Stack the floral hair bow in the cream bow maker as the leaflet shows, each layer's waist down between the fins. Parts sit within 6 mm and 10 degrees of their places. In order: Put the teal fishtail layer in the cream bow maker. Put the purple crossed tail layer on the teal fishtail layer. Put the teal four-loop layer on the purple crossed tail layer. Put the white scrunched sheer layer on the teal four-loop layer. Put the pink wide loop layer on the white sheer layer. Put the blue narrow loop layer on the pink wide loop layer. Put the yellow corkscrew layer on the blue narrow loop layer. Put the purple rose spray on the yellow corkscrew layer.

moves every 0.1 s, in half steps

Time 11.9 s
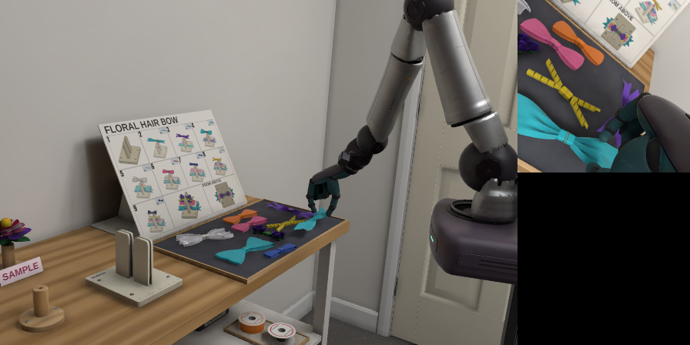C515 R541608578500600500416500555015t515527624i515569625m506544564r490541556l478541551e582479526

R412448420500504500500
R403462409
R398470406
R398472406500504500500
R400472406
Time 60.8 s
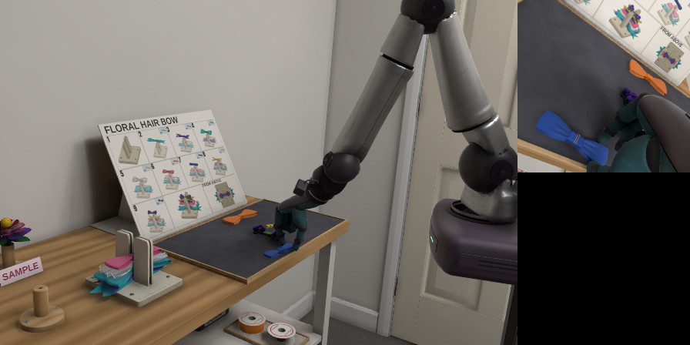C515 R519615534500600500426500568010t515529624i515566625m506543574r490540566l479539560e574482509

Rt500504500i500496500
Rt500499500i500498500
Rt500503499i500496499r500500499l500500499
Rt500508498i501492498m500500497r500500497l500500498
Rt501512497i502490497l501500497
Ri501491497m500500497r500500497
R502496501t501513496i501490497m500500497r500500497l501501497
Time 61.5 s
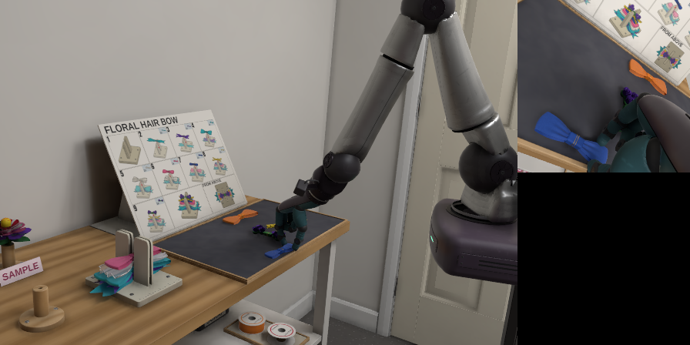C515 R519615534500600500426500568008t515530624i516563625m506544571r490540563l479539557e574482509

R500480502m500500497r500500497
R498460499t501512497m500500497r500500497l500500498
R479440488m500500497r500500497l500500498
R455430473
R428434457500496500500m500500497r500501497l500501498
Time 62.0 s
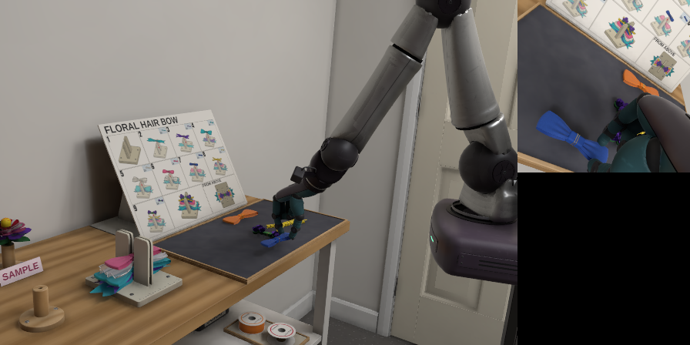C515 R515606532500600500427500568007t515531624i515563625m507544567r490540559l479540554e581479507

R409446445500494500500
R400458439500492500500m500500497l500501498
R395464438498492500500
R393464436498492500500m500501498r499501499l500501499
R393464436498492500500
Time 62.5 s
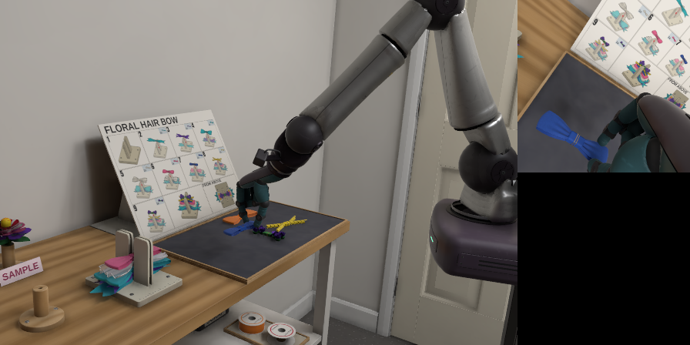C515 R496597521500600500424500564007t515531624i515563625m507544564r490541557l478541552e577481508

R393462436500492500500
R393464438500492500500r500502499
R391464439500494502500
R391468437499494502500
R391472435499492502500e433552485
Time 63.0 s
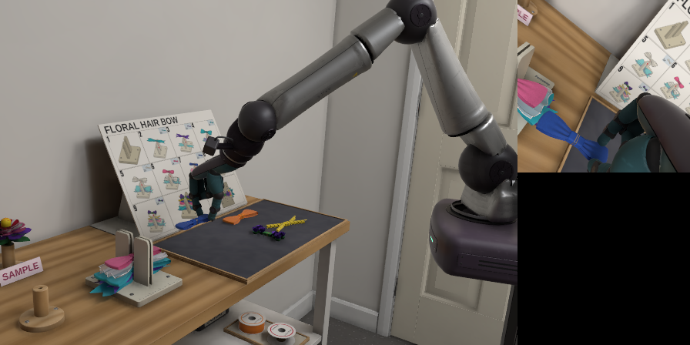C515 R472590507500600500420500560008t515531624i515563625m507545563r490543556l478541551e565488509

R391480437500492500500e430560479
R398488439500494500500
R408496447500496502500
R429500459
R450502470
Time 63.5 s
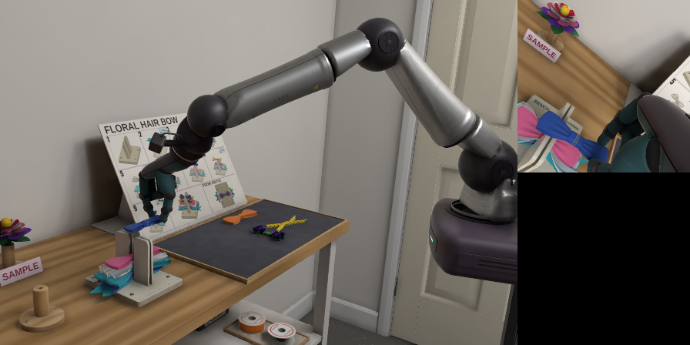C515 R448587493501600501417500556008t515531624i515563625m507545563r490543556l478541551e551502504

R474502484
R488500493
hold
hold
hold
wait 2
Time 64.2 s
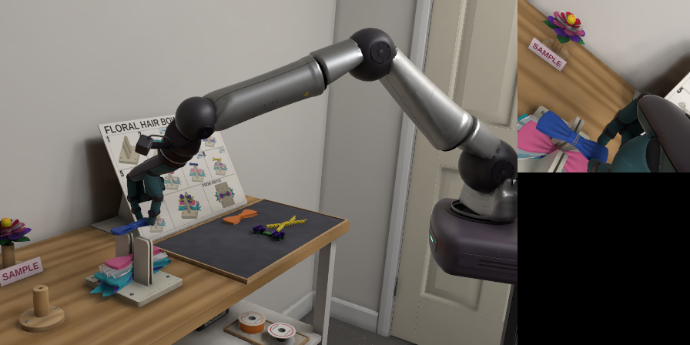C515 R444588491500600500417500556008t515531624i515563625m507545563r490543556l478541551e548505503

R505498503
hold
hold
hold
R502508500
R502518500500498500500
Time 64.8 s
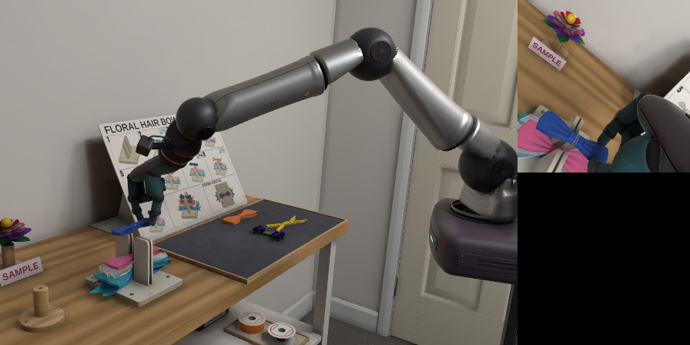C515 R444588491500600500417500556008t515531624i515563625m507545563r490543556l478541551e548505503

R502526500
R502530500
R502536501498498500500
R504542501
R502540501
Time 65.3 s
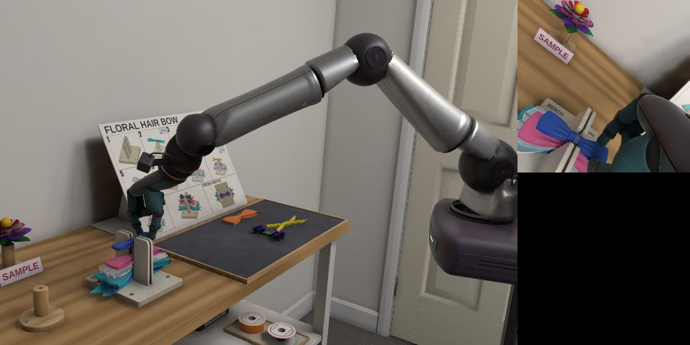C515 R444596491500600500417500555008t515531624i515563625m507545563r490543556l478541551e546507503

R502534501500500500500
R502520501
R502508501
hold
hold
Rt500511497i502489497
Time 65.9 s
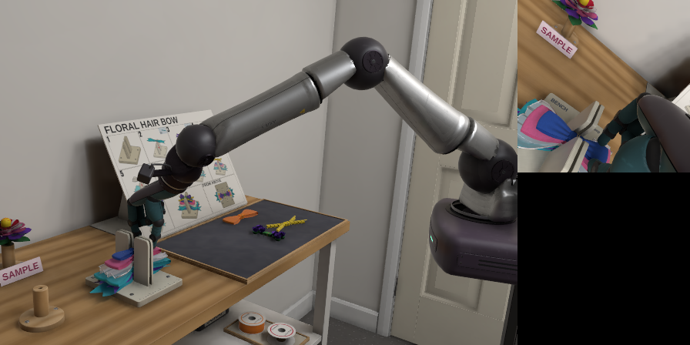C515 R444600491500600500417500555008t515531624i515563625m507545563r490543556l478541551e545509503

hold
Rt499509497i501492498
Rt500499501i500504502m500500501
Rt500479503i499524503m500501504r500499502l500500501
Rt499464501i499531501m500497506r500497506l501499504
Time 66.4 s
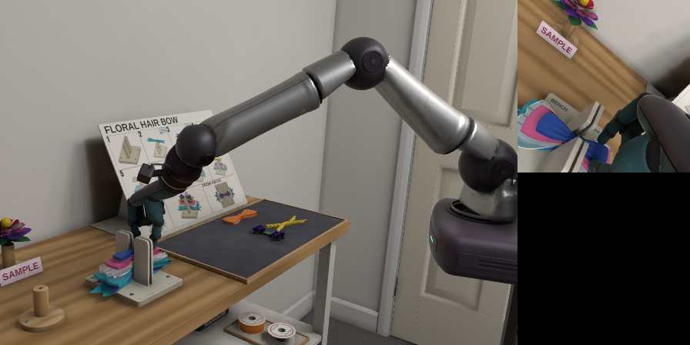C515 R444600491500600500417500555015t514528625i515570628m507545564r490543556l478542551e545509503

Rt501463498i500528498m500499505r500499506l501497504
Rt501475496i501522495m499499508r500499504l500499504
Rt501487497r500500502l500499502
Rr500500502l500500502
Rr500500502
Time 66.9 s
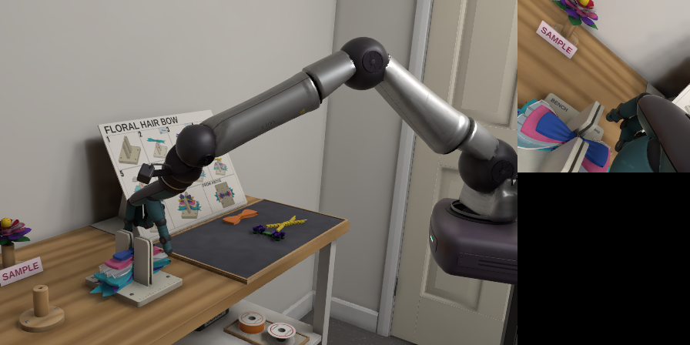C515 R444600491500600500417500555069t515489623i515602625m506543574r490541562l478539556e545509503

Ri500503499r500500502l500500502
R502492501t500511501i499491501r500499503l501500503
R502474501i499488501e507492494
R508454508t500513501i500488501
R530442530t500510496
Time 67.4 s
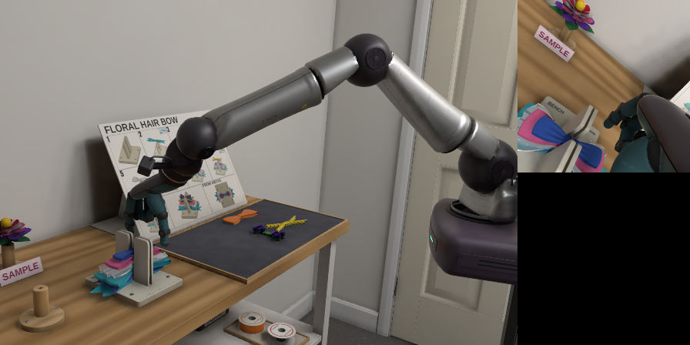C515 R444595492500600500417500555051t515501624i515590626m506543574r490540566l479539560e546508502

R552450556t500511490i500494491
R572474580500502500500t501513483i500491486
R585500591500504500500t501509486i501490483
R590516596500506500500i501491489e553446527
R592520598500506500500t500504497i501497495e551452523
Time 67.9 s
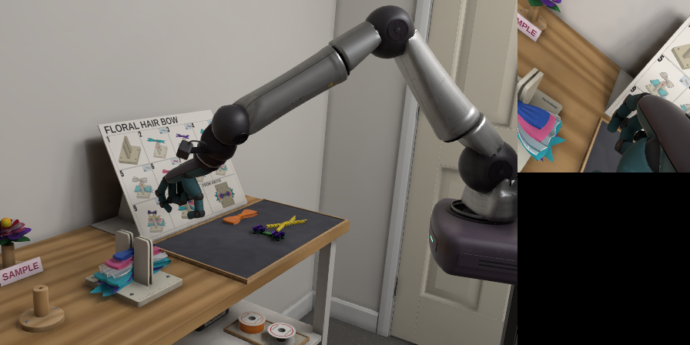C515 R458592507499600500418500557030t516516608i516578609m506543574r490540566l479539560e557494510

R591520600500508498500t500504499i500497499e548458522
R591520600500508498500t500504499i500498499m500500499r500500499l500500499
R591520600500508500500t500501500m501500500r499500500
R593522600500506500500t500501499r500500499
R593522600500506500500r500500501
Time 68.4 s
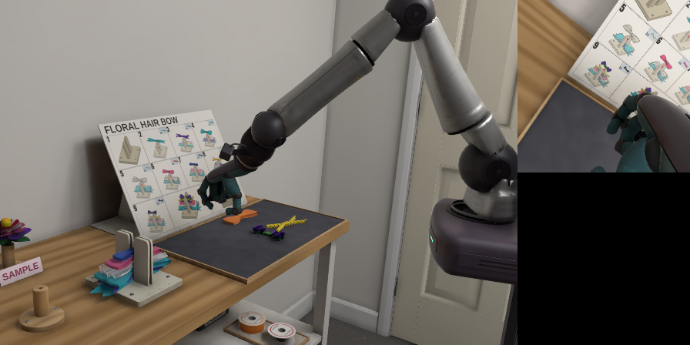C515 R480598530500600500421500561025t516520606i516574607m507543574r490540566l479539559e568486514

R593522600500506498500e533480511
R590520598500508500500l500500501e528484506
R590520598500508500500t500499500e524486505
R590522598500508500500e517490502
R590522598500506500500r500500499e507496494
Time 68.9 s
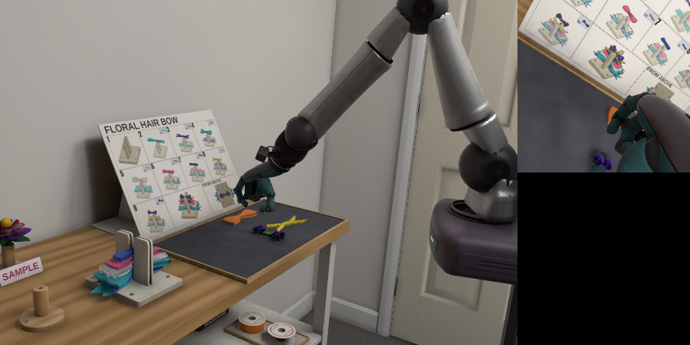C515 R499602552500600500424500565025t516519606i516574607m507543574r490540567l479539560e574482516

R588522595500506500500e489506472
R584522589500506498500e469518444
R586522589500506498500e450534436
R585522591502506500500e442542452
R578528587502506501500e435550476
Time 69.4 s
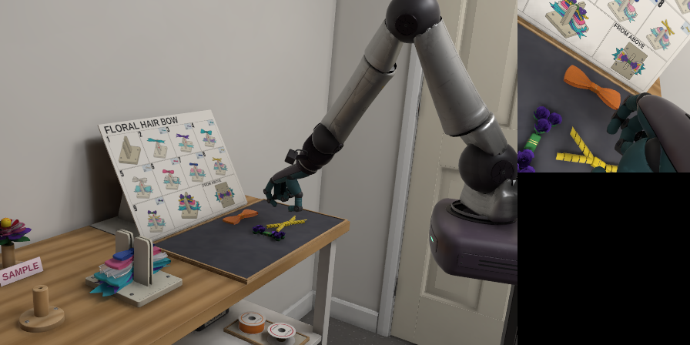C515 R516607569501600499427501568025t516519606i516574607m507543574r490540566l479539560e567487507

R567538575
R547542553
R528540531
R511526514
R505514503
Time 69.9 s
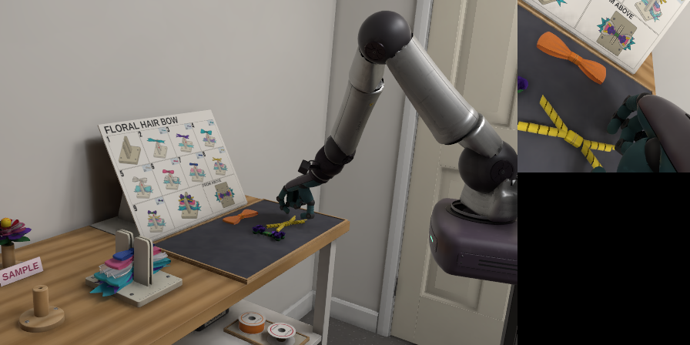C515 R525616580500600500428500569025t516519606i516574607m507543574r490540566l479539560e555497506

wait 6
R500500500
hold
hold
hold
R502500500
R502502500
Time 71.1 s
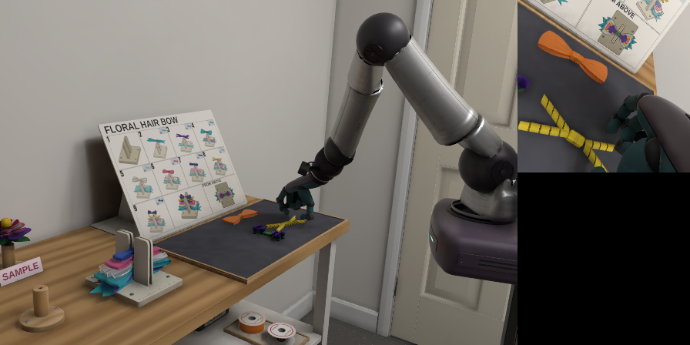C515 R525616579500600500428500569025t516519606i516574607m507543574r490540566l479539560e554498506

R502506500500502500500
R502510500
R502510500
R502512500
R502512501
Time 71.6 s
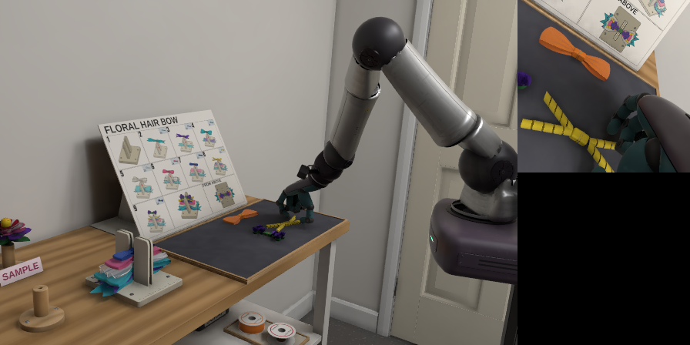C515 R525618579500600500429500570025t516519606i516574607m507543574r490540566l479539560e552500505

R502512501
R500512502
R502512501
R502510500
hold
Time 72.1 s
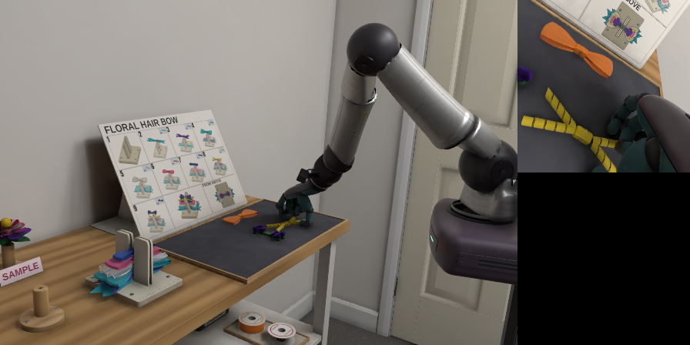C515 R525621579500600500429500570025t516519606i517574607m507543574r490540566l479539560e550503505

R502498500i500501501
hold
Rt501500501
Ri500501501
Rt500500501
Rt501500500
Rt500504500i500495501
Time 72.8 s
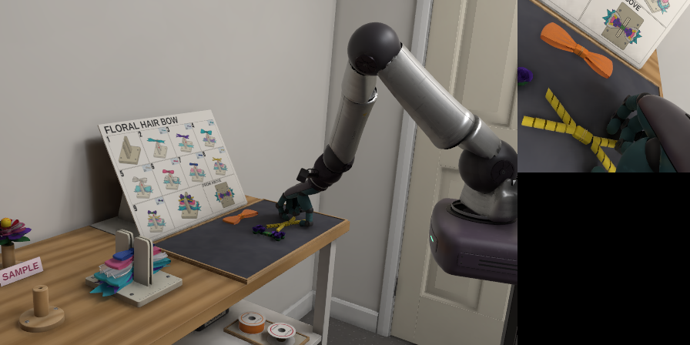C515 R525620579500600500429500570025t517519607i517574607m507543574r490540566l479539560e550503505

Ri500495500
R502502500t500504500
Ri501495500
Rt500503499i500495500
Rt500503500
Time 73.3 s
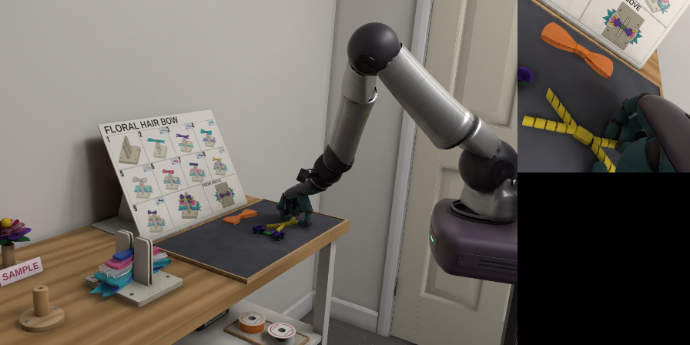C515 R525620579500600500429500570016t517525606i517566607m507543574r490540566l479539560e550503505

Rt500503500i500495501
Rt500503500
Rt500499500i500499500
Rt500502499i500498499m499500498r500500498l500500498
Ri500498498m500500497r500500497l501500497
Rt501505499i501496499m500500497
Rt501503499m500500497r500500497l501501497
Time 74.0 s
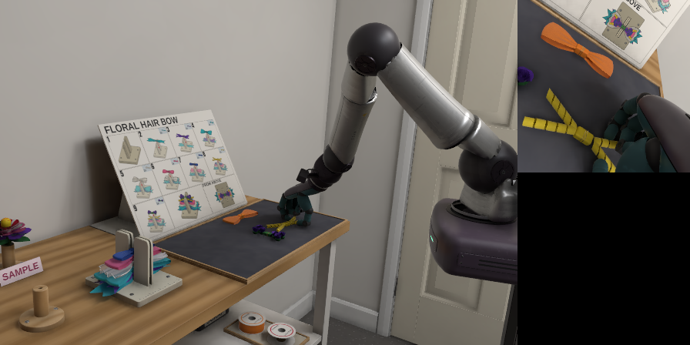C515 R525620579500600500429500570012t517527606i518565607m507543572r490540563l479539557e550503505

Rt500502499m500500497r500500497
Rt500502499m500500497l500500498
Rm500500497r500501498l500500498
R502498500t500502499m500500497r500501498l500500498
R502482500r500501498
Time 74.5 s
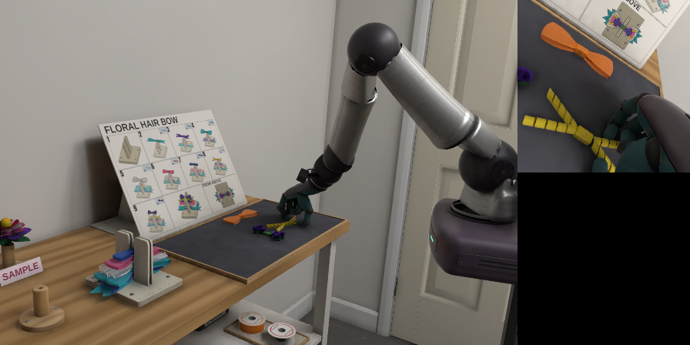C515 R525620579500600500429500570012t518528606i518564607m506544568r490540560l479540555e550503505

R500460498m500501498l500501498
R481440480500498500500t499500500i500497499m500501499r500501499l500501499
R458430452m500500501r500501500l500500501
R433436425500496500500r500500501
R420450410500496500500t500501499m500500502
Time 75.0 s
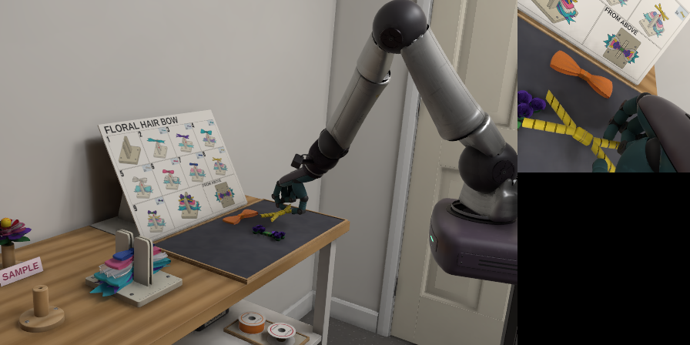C515 R520611574500600500428500570012t517527607i518565608m506544566r490542559l478541553e563490504

R418464410500494500500
R421470418500494502500e559460577
R426470421500494502500e540476565
R424472413500494500500t500502499i501496499e517490537
R418470402498492500500t500503499i501495498m500500499e500500518
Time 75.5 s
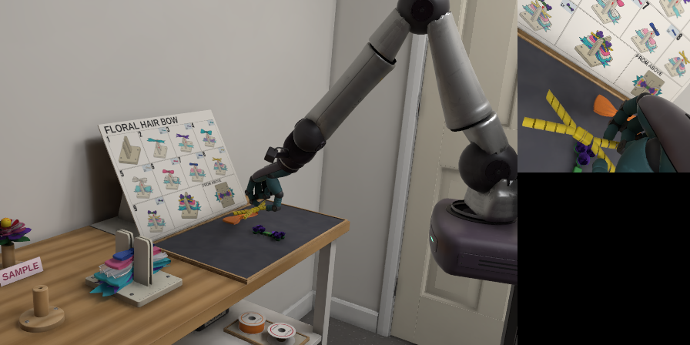C515 R501603554500600500425500566012t517527607i518564608m506544567r490541560l478540554e574482516

R411470397498492500500l500500499
R410470396498492500500t500502499i500496498
R410472396500492500500
R410470396500492500500m500500501l501500501
R411470397500492500500i501496499e459526481
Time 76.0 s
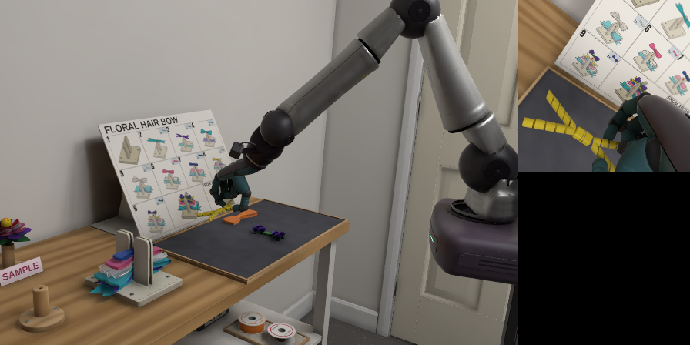C515 R483597534500600500422500562012t518528607i518564608m506544567r490541559l478540553e570485516

R409470398498492500500
R409474398r500500501
R408480396500494502500
R408486396500492502500
R411492397e438562463
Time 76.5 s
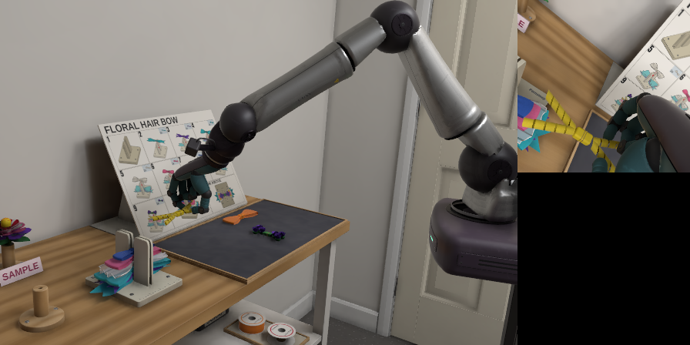C515 R460592509500600500418500558012t518528607i518564608m506544567r490541560l479540555e559493511

R417500406498494500500e440566461
R427506414
R444506435
R461504456
R481502478500500502500
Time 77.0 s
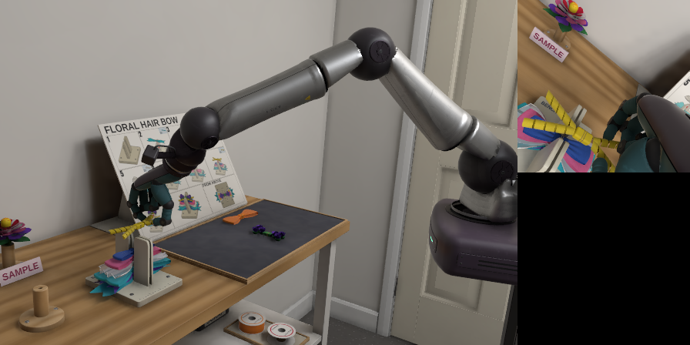C515 R445593492501600500417501556012t518528607i518564608m506544567r490541560l479540555e548506504

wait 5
R502496501
hold
hold
hold
R502506501
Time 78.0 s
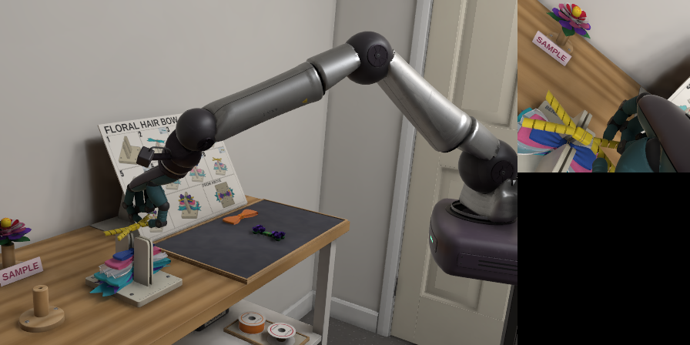C515 R444593491500600500417500556012t518528607i518564608m506544567r490541560l479540555e547507503

R502514501
R502522501
R502524500
R502528501
R502530501
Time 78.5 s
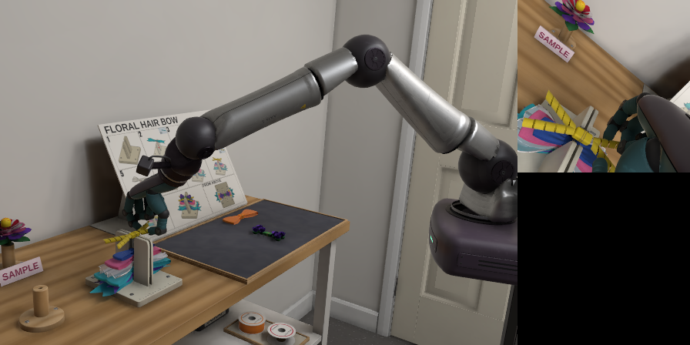C515 R444597491500600500417500556012t518528607i518564608m506544567r490541560l479540555e546509503

R502528501
R502522501
R502514501
hold
hold
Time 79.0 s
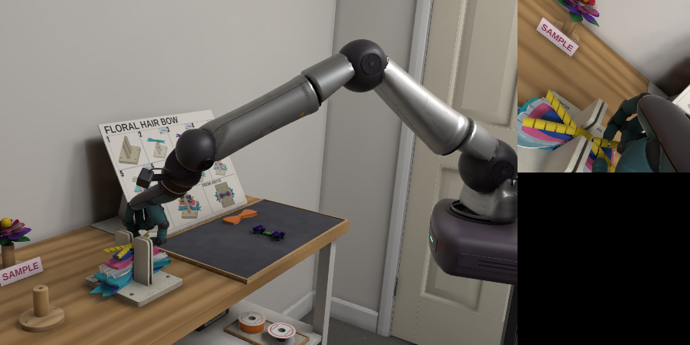C515 R444602491500600500417500556012t518528607i518564608m506544567r490541560l479540555e545511503

hold
Rt499501499
Rt500498503i499500504m500499501
Rt502489512i497514514m500499503r500500501l500500501
Rt499475517i497531517m500499505r500500502l500500502
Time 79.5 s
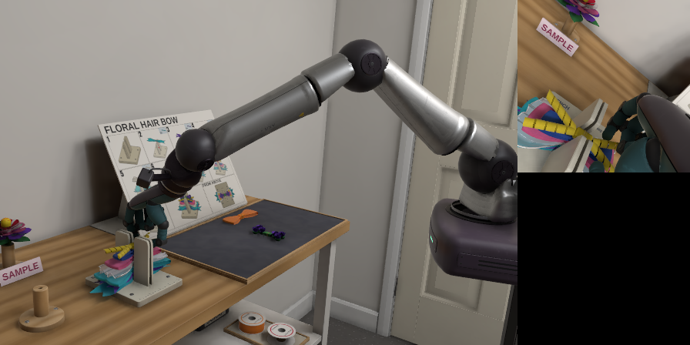C515 R444602491500600500417500556021t518522614i516572618m506543569r490541561l479540555e545511503

Rt498466513i498538510m500500505r500498503l500500503
Rt499475506m500500504r500498503
Rt499484500i501511498r500499503
Rt499494499i501503499l500500502
Rt498496499
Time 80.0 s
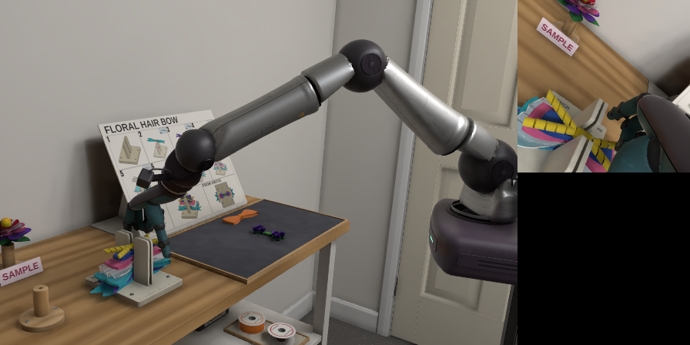C515 R444602491500600500417500556070t516489624i515605624m506543574r491540565l479540558e545511503

R502494501t499508501i500495502r499501501l500499502
R502476501t499512501i499488501
R507456504t500513501i500488501
R528444524500502500500t500511500i500489500
R554448545500506500500t500510500i500490500e545438516
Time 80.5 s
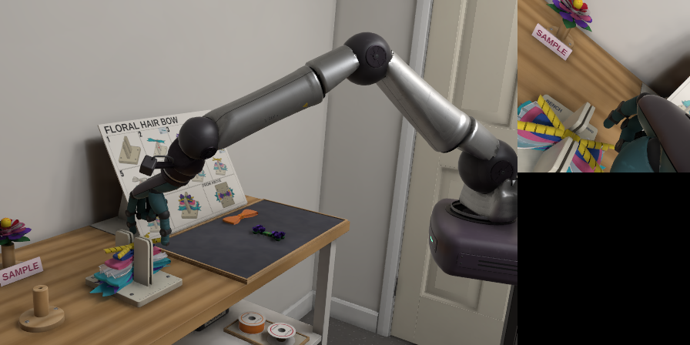C515 R446595493500600500417500556047t515504625i515590626m506543574r490540566l478539560e547507504

R569468560500518500500t500511500i500489500
R574488561500532500500t500510500i500490500
R568504556500542500500t500504500i500498500m500500499r500500499l500500499
R564508553500546500500i500497500m500501500r501500500
R559508552500546500500t500497500i500499500
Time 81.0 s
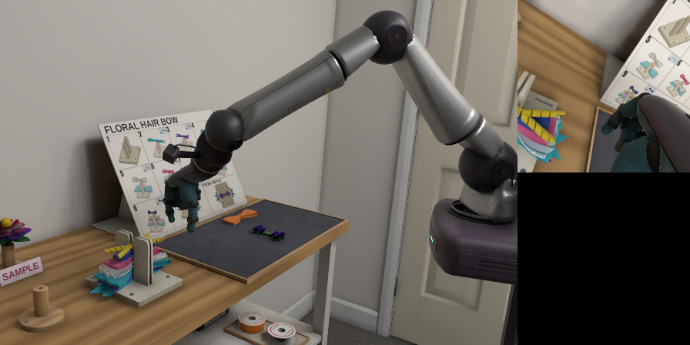C515 R461594505499600500434500575033t515513625i515580626m506544574r490540566l478539559e555497504

R559508550500546498500t500502499i500494499m500500499
R559508550501548498500t500503500i500499500m500500501l501500501
R560508548501548498500t500504500i500496500m500499500r499500500l501500500e510494490
R561508550502548500500t500501500i500502500m500500501e508494490
R561508550500546500500e509494494
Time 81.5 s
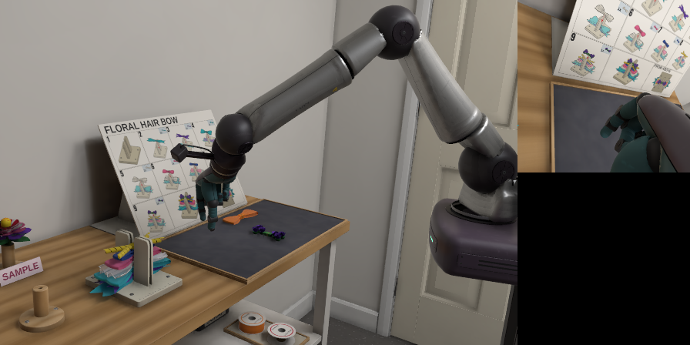C515 R473596516500600500465500594029t515516624i515576625m506543574r490540566l479539559e558495503

R559508550500546500500
R559508550500546500500
R559508550500546500500
R559508550500548498500
R559508550500548498500
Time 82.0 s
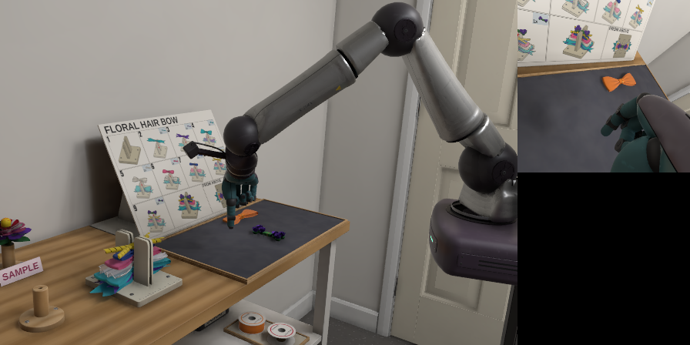C515 R486598526500600500499500600030t515516624i515578625m506544574r490540566l479539559e560493504

R559508550500548498500
R559508550500546500500
R561508550500546500500
R561508550500546500500e500498508
R559508550500546500500
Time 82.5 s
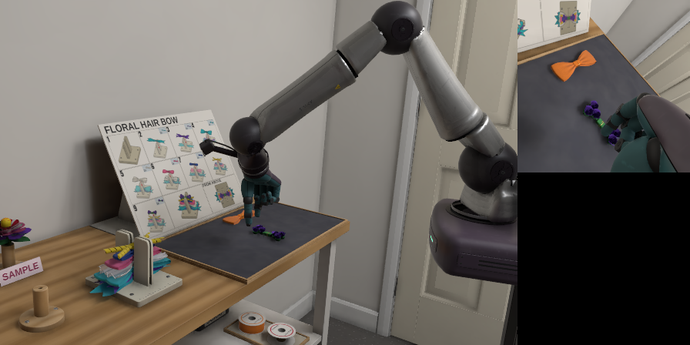C515 R498600537499600500534500594030t515516624i515578625m506544574r490540566l479539559e560492507

R559510550500546498500
R561512552500546498500e496500538
R561524552500540500500e495502542
R561536550500532500500
R546542539500520500500e491510531
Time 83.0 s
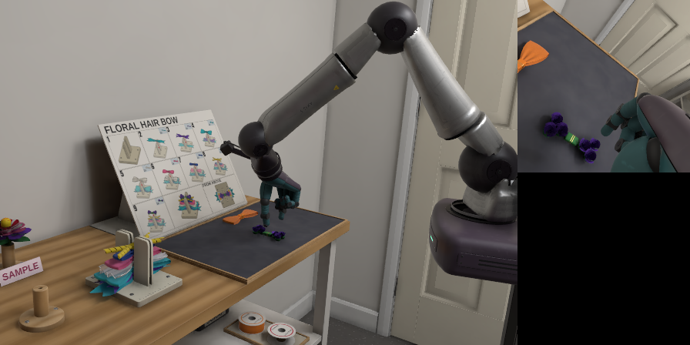C515 R511605547500600500560500580030t515516624i515578625m506544574r490540566l479539559e560492513

R528538522e488512529
R512524509e491510523
hold
hold
R502500501
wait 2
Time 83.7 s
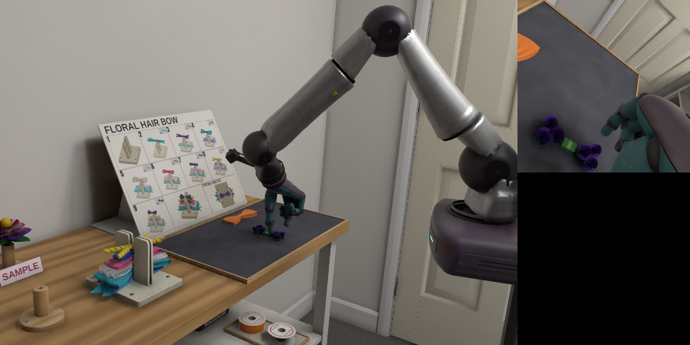C515 R513610549500600500562500579030t515516624i515578625m506544574r490540566l479539559e558494517

hold
R504514501500498500500
R508528498500496500500t500505500i500495500
R508534498500496500500
R504526499t500505500i500495500
Rt500504500i500495500
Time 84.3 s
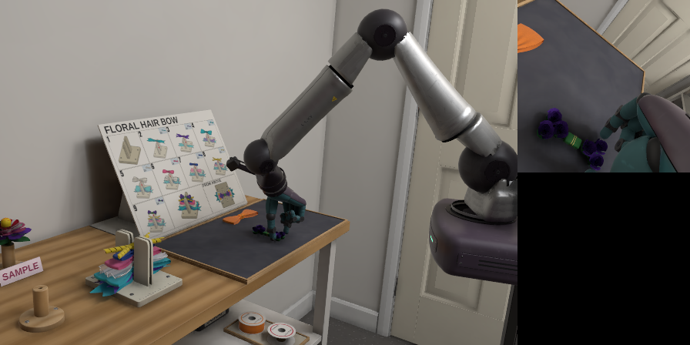C515 R514615549500600500560500580024t515520624i515573625m506544574r490540566l479539559e556496517

Rt500504500i500495500
R502500501t500504500i500495500
Rt500504500i500495500
Rt500503499i500497499m500500499
Rt500504499i501496499m500500497r500500498l500500498
Rr500500497
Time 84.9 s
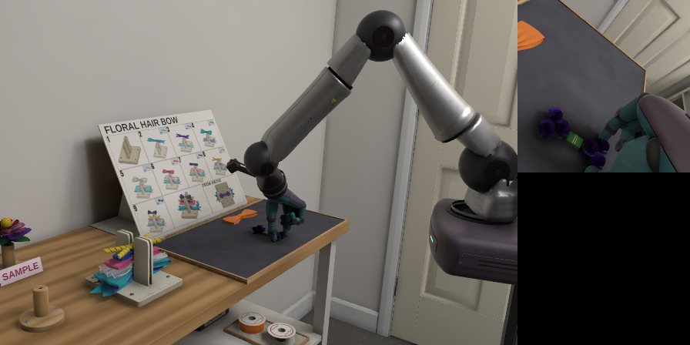C515 R514615549500600500560500580019t515523624i515569625m507544573r490540565l479539558e556496517

Rt500506499i500494499m500500497l500500497
R502486500i500494499m500500497r500500497
R502466500t500506499m500500497l501501498
R490444490500494500500m500500497r500501498l501501498
R469432472500486500500t501507499i501494499m500500497r500501498l500501498
